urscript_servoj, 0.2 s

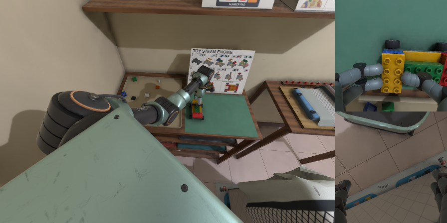R joints -29 11 64 16 -36 -23, 103 -331 522, 0 0 -100, 97 26 0, 126, tips 0 -75 146, 12 74 147, -12 74 147. L joints 41 4 54 3 -95 38, 620 271 858, 1 -1 -100, -77 -64 0, 25, tips 0 23 129, 12 -19 130, -12 -19 130. Torso joints 769. Base. Head 44 56. Camera 103 49 1519, 40 39 -83, 69 -72 0
servoj([-0.5048, 0.1907, 1.1169, 0.2817, -0.6214, -0.3971]) # right
rq_move(0) # right
set_thumb([0.000, -0.075, 0.146]) # right
set_index([0.012, 0.074, 0.147]) # right
set_middle([-0.012, 0.074, 0.147]) # right
servoj([0.7077, 0.0664, 0.9490, 0.0571, -1.6495, 0.6573]) # left
rq_move(204) # left
set_thumb([0.000, 0.023, 0.129]) # left
set_index([0.012, -0.019, 0.130]) # left
set_middle([-0.012, -0.019, 0.130]) # left
set_torso([0.769])
set_base([0.000, 0.000, 0.0000])
set_head([0.7657, 0.9750])

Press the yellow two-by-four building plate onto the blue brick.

servoj([-0.5065, 0.1913, 1.1186, 0.2821, -0.6213, -0.3969]) # right
servoj([0.7081, 0.0673, 0.9495, 0.0581, -1.6516, 0.6571]) # left
rq_move(197) # left
set_thumb([0.000, 0.025, 0.129]) # left
set_index([0.012, -0.021, 0.130]) # left
set_middle([-0.012, -0.021, 0.130]) # left
set_base([0.000, 0.000, -0.0001])
set_head([0.7635, 0.9751])
